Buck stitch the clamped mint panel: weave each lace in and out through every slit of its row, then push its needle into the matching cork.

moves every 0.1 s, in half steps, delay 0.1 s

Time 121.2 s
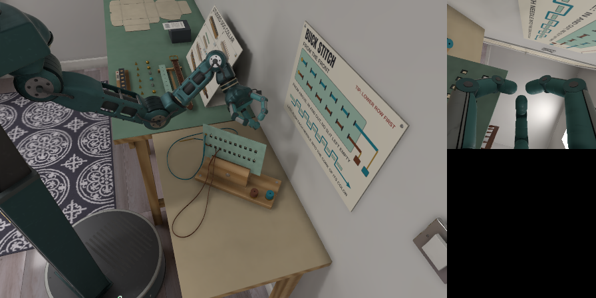C548 R534660418545514412478406474016t500484637i514508636m485508637e453670442

R441596548524552480500
R437594542522552482500
R438588534518550482500
R445574526516542486500
R452560519511534487500
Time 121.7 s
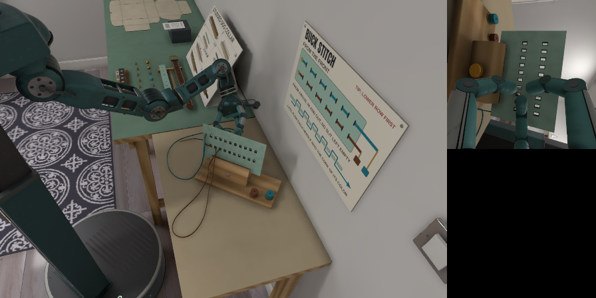C548 R518685430504528404449418474016t500484637i514508636m485508637e450669449

R465542512509526491500
R475528507507518495500
R487512505504510496500
R496504502
hold
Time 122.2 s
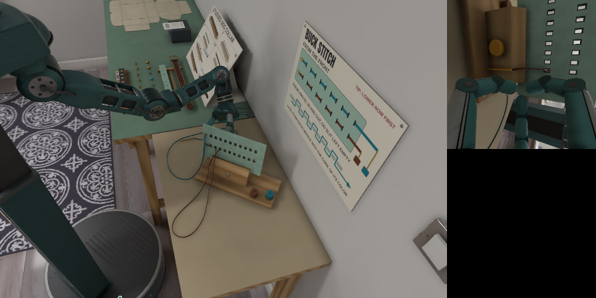C548 R508696434486535407438424481016t500484637i514508636m485508637e449669450

hold
hold
R506500485498500500500
R511500469
R514502459496498498500
R515502457
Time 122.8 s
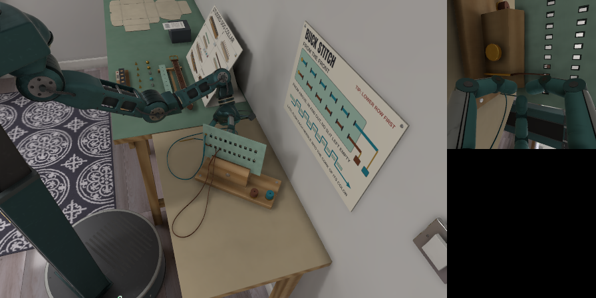C548 R510696429486534407438424481016t500484637i514508636m485508637e450670448

R508504463
R503504472
R500506478
R498506482498500500500
R497504488
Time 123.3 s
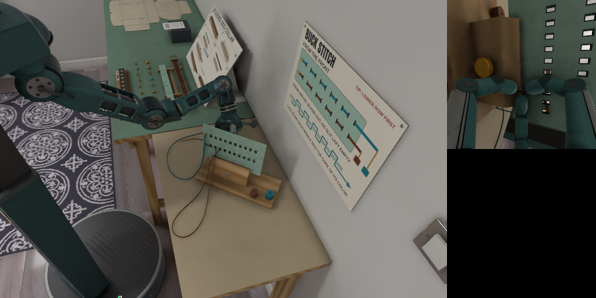C548 R511697421487533407437424482016t500484637i514508636m485508637e449673443

hold
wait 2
Rt500505500i496497500m505497500
hold
Rt500505500i496497500m505497500
Rt500505500i495497500m505497500
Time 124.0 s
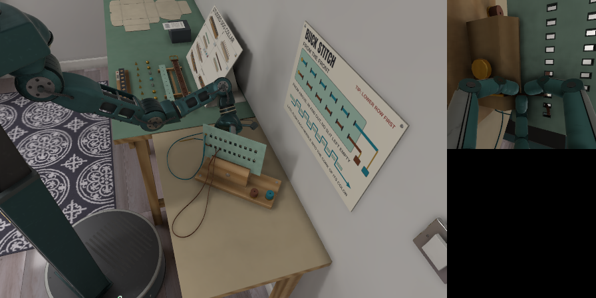C548 R511697420487533406437424482009t500487637i511506637m489507637e449674443

Rt500505500m505497500
Rt500505500i495497500m505497499
Rt500506499i494497499m506497498
Rt500504498i494496498m502499498
Ri496498496m505497496
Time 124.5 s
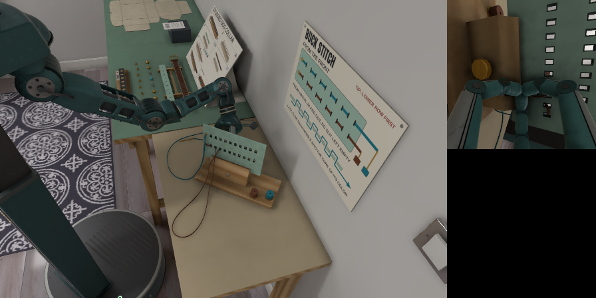C548 R511697420487533406437424482000t500492638i507504639m492504639e449674443

Rt500506495i493496494m508495494
Rt500506496
hold
hold
hold
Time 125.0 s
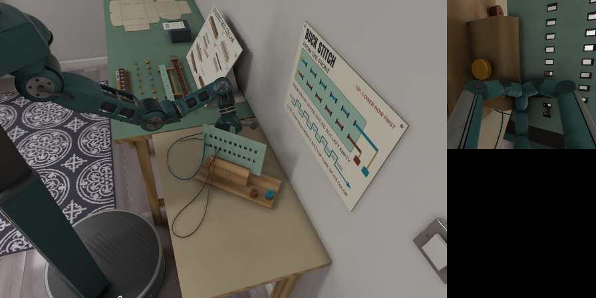C548 R511697420487533406437424482000t500493637i506504638m493504638e449674443

R502496502
R502486504
R503476506
R503474506
R502476504
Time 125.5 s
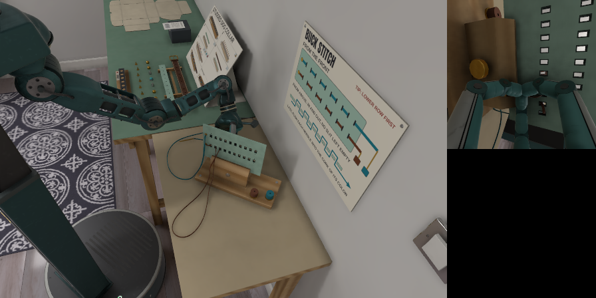C548 R512694421487533406437424482000t500493637i506504638m493504638e450673443

R502478504
R502482504
hold
hold
hold
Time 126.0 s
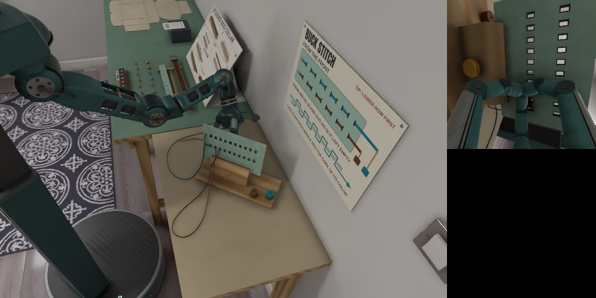C548 R512690422487533406437424482000t500493637i506504638m493504638e451671444

hold
hold
R502486502
R502474504
R503474510504500498500
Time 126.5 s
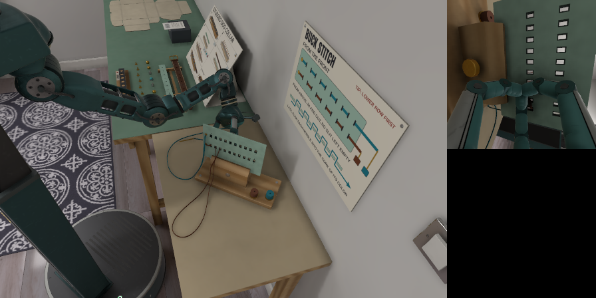C548 R512689422487533406437424482000t500493637i506504638m493504638e451671444

R502484516508500499500
R505492527514500498500
R506498535521500496500
R506502537524500497500
R504502537524502497500
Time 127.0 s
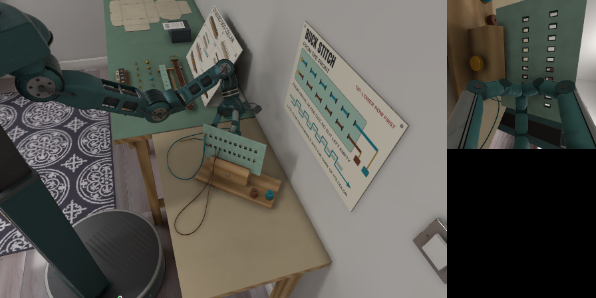C548 R513685427488542410436428475000t500493637i506504638m493504638e453667446

R504502537524502497500
R504502537524502497500
R504500537524502497500
R502502536524502497500
R502502534525500495500
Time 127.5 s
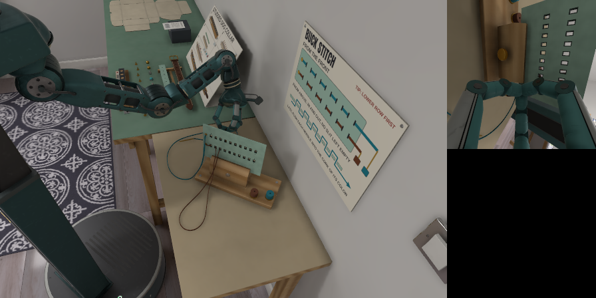C548 R515686438488562422433437460000t500493637i506504638m493504638e455664448

R504502535525500495500
R504502537523502496500
R504502537523502496500
R504504537524500497500
R504504535525500495500
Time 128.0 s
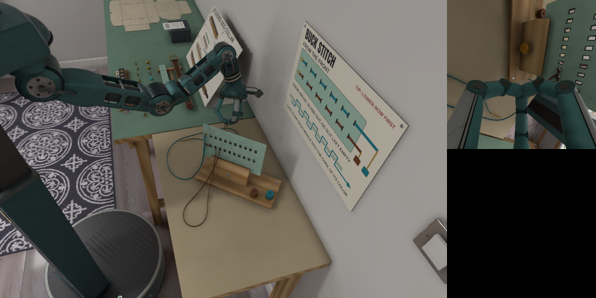C548 R516687448490577437431450449000t500493637i506504638m493504638e456662448

R502504536525502495500
R502506536524502497500
R504508537524500497500
R504510537524500497500
R504510537524500497500
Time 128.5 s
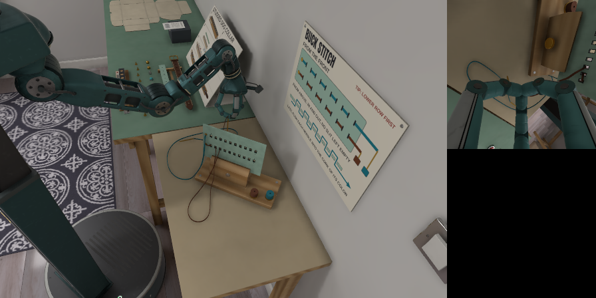C548 R517689458493590456429465439000t500493637i506504638m493504638e456663447

R504512537524500497500
R504514539523500496500
R504516539523500496500
R502518538525500495500
R502520536525500495500
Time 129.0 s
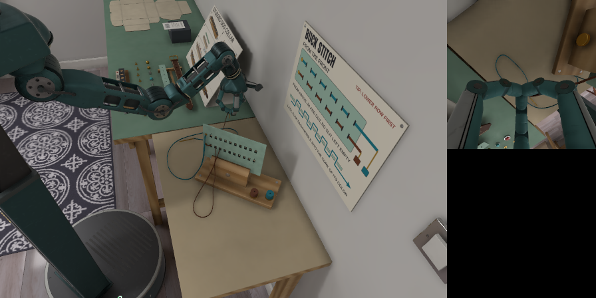C548 R518693469496597476428481433000t500494637i506504638m493504638e455665446

R504522535524500497500
R505522533523500496500
R503520528518500498500
R502514520514500499500
R501508510
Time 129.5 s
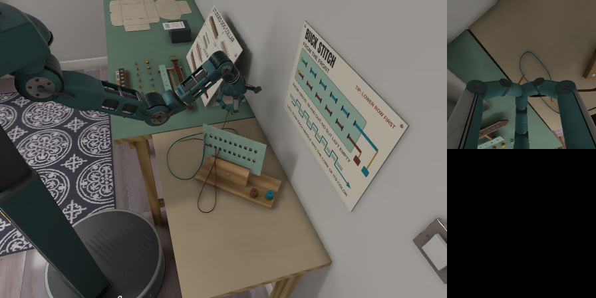C548 R519699479500600497427497431000t500494637i506504638m493504638e453669444

R498504500502500498500
R495508489
R494514479
R493520473
R493522471
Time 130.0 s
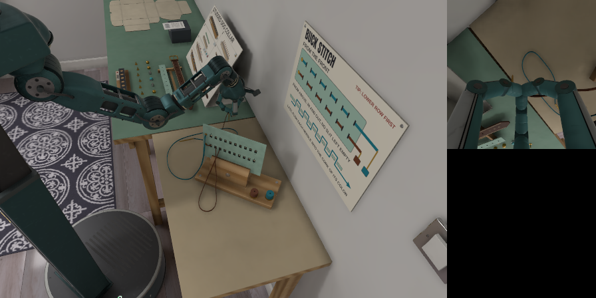C548 R518701478500600500427500431000t500494637i506504638m493504638e451672442

R491524471
R491524473
R491524473
R491524471
R493524471
